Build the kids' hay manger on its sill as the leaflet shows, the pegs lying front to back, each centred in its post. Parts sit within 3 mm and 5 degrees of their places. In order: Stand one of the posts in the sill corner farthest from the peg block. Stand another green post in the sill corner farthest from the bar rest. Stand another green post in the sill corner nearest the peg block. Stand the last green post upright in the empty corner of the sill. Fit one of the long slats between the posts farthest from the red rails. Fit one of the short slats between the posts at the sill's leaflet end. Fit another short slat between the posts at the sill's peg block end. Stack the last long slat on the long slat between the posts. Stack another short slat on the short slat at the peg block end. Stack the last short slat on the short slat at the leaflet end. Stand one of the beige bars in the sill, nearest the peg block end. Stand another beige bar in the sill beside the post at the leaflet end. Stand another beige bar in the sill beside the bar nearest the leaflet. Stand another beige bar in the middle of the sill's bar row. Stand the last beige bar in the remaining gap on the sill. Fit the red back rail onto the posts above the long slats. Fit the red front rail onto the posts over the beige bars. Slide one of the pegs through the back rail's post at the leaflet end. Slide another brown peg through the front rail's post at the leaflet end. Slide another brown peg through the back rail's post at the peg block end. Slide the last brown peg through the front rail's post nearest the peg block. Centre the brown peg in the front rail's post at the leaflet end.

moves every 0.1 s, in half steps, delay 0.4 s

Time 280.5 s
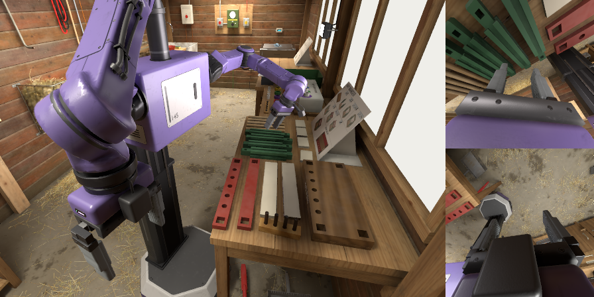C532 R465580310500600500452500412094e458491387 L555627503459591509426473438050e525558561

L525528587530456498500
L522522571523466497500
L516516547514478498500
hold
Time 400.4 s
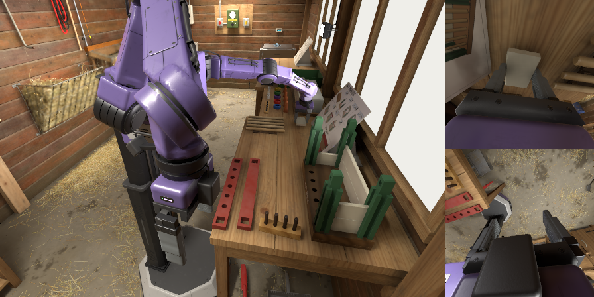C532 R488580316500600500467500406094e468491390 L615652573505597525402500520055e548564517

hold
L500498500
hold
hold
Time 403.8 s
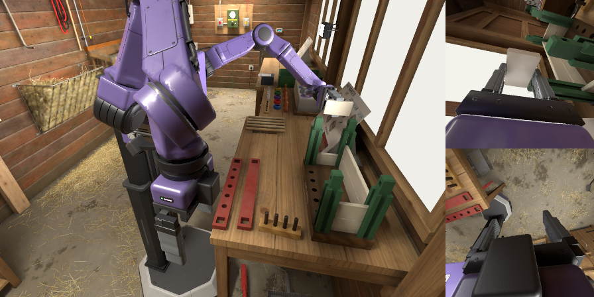C532 R488580316500600500467500406094e468491390 L608585458505501400498600501055e542532528

hold
L499502498499500498500
L499506498
L499514498
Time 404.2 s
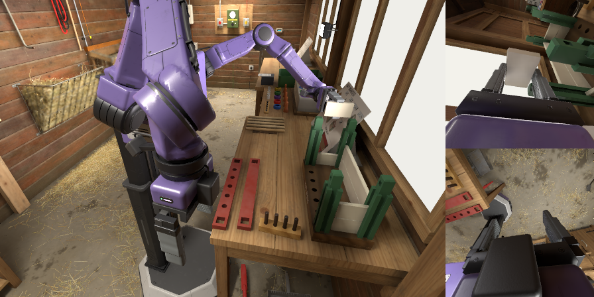C532 R487580316500600500467500406094e468491390 L607586457505501400499600501055e542531528

L500522500
L500534500
L500542500
L500550500
L500550500
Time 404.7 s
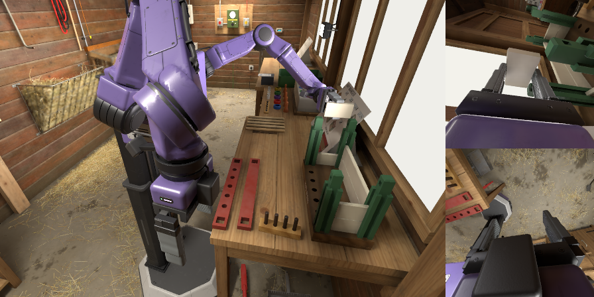C532 R487580316500600500467500406094e468491390 L607586457505500400500600500055e542532528

L500546500
L498540501
L498534501
L500532500
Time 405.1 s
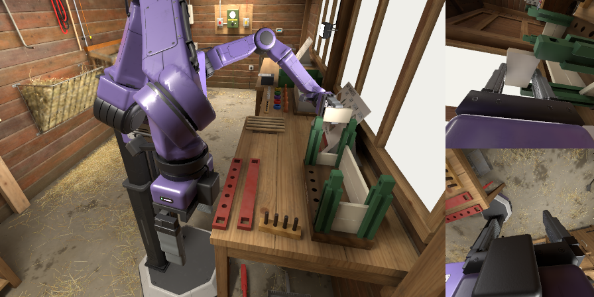C532 R487580316500600500467500406094e468491390 L607593457505500400500600500055e544537527

L500536500
L500542500e509530485
L500554500
L498566501
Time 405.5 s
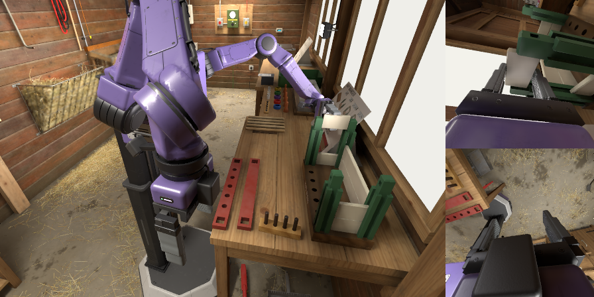C532 R488580316500600500467500406094e468491390 L607599457505500400500600500055e545542526

L500572500
L498576501
L500576500
L500574500500498500500
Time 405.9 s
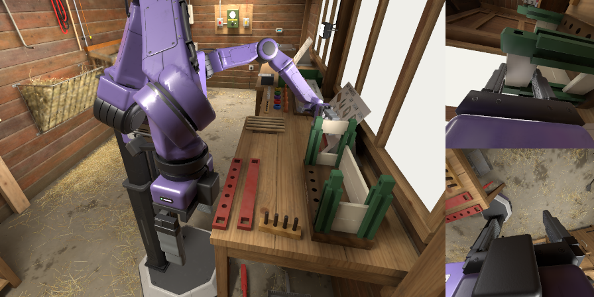C532 R487580316500600500467500406094e468491390 L608606457505500400500600500055e547547524

L500558500
L500538500
hold
hold
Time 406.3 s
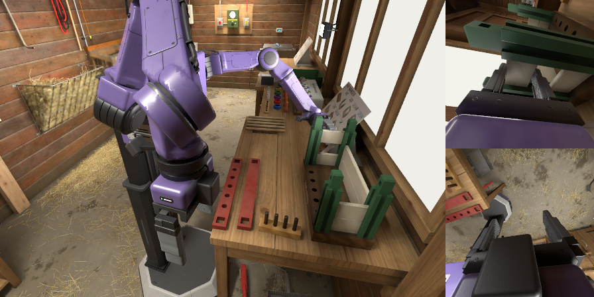C532 R488580316500600500467500406094e468491390 L607616457505500400500600500055e548555522

hold
hold
L500500500500500500510
L500502500500500500506
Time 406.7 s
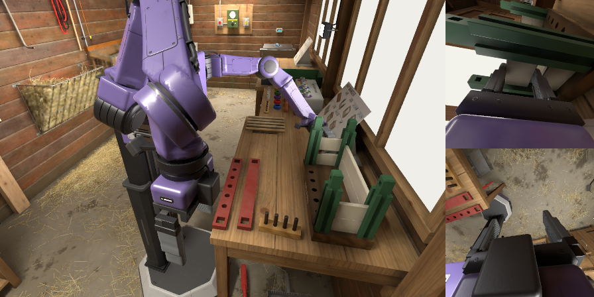C532 R488580316500600500467500406094e468491390 L607623457506500400500600500055e548562521

hold
L498504501
L497504499500502500500
L498504501
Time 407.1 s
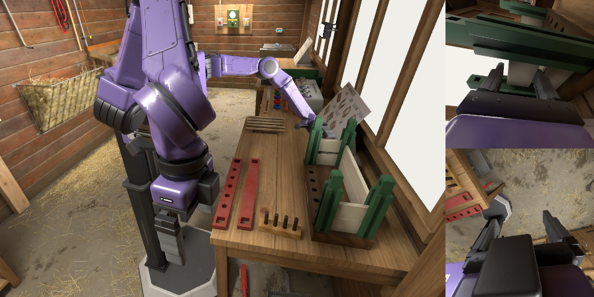C532 R488580316500600500467500406094e468491390 L608624457506500400500600500064e548562521

L499502507
L498500516
L498500525
L496496537
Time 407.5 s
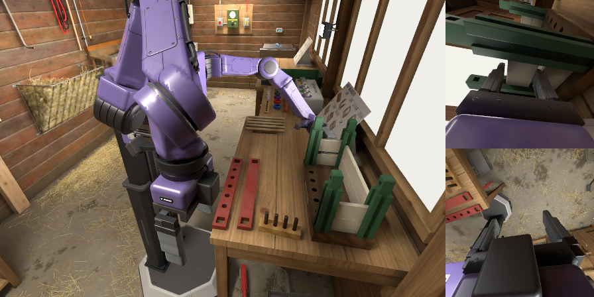C532 R487580316500600500467500406094e468491390 L607624457506500400500600500061e548562521

L496480556
L494464577501500502500e492462541
L484466599513508505500
L471478618527518512469
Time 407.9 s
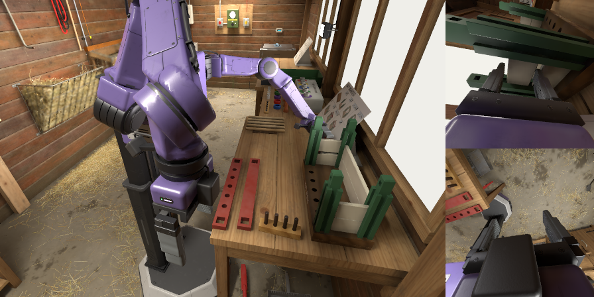C532 R487580316500600500467500406094e468491390 L607624459505500400500600500061e548563521

L460498633540528517500
L454512645551532521500
L452522650556534523500
L451528653561532524500
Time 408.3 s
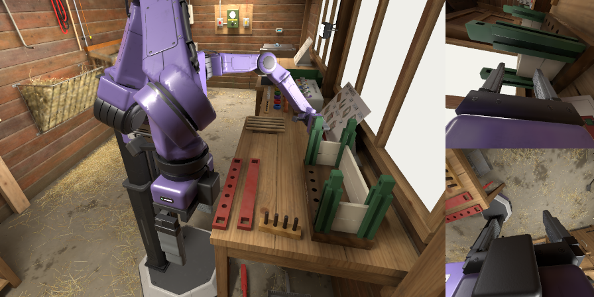C532 R488580316500600500467500406094e468491390 L606620471504503400499600503060e547558527

L449534653563532525500e495488504
L449536653565532524500
L449538651567532523500
L450538651568530520500
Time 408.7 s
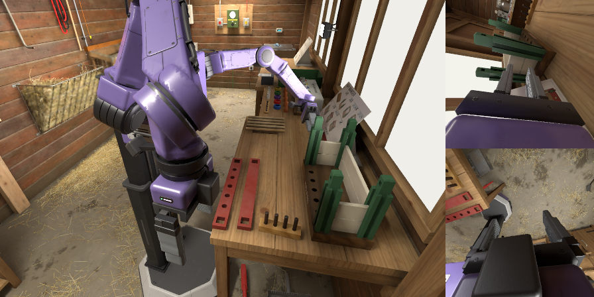C532 R487580316500600500467500406094e468491390 L599622495484531406490594532030e544551534

L449540651572530519500
L449540651571530517500
L447538652573530516500
L448538650574530513500
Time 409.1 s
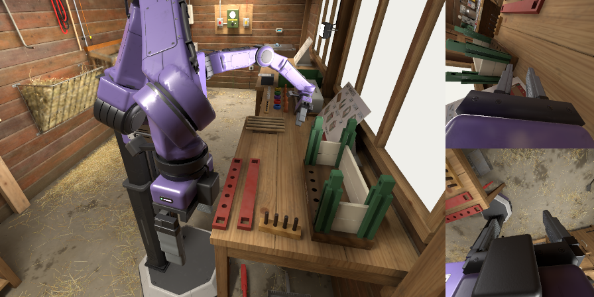C532 R487580316500600500467500406094e468492391 L591628518466557425488576563030e544551534

L448536650572532510500e513494459
L446534646571534508500
L450528634563534505500
L452522615556532504500
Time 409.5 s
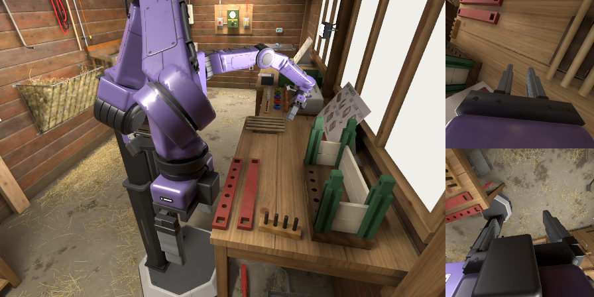C532 R487580316500600500467500406094e468492391 L584633538453573451493552585030e545551533

L458514593545528502500
L466508572536524502500
L479504546
L489500525513510501500
